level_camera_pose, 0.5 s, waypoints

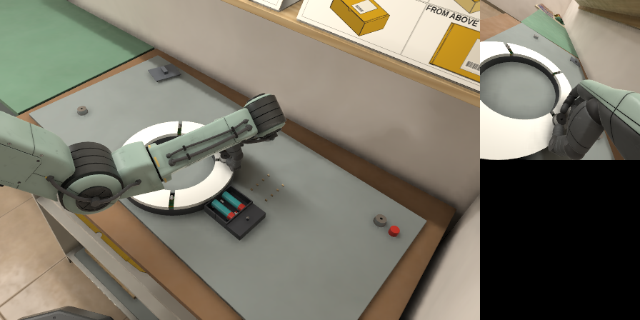R 0 703 681, 0 100 0, -44 0 90, 15, tips 22 32 129, 23 80 130, 8 52 89, -13 49 79. Base. Camera 1510, 4 72 69, 100 -5 0
R500676420500600500456500590015t500500500i500500500m500500500r500500500 B500500500

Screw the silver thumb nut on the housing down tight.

R500676420500600500460500592010t500502499i500495499
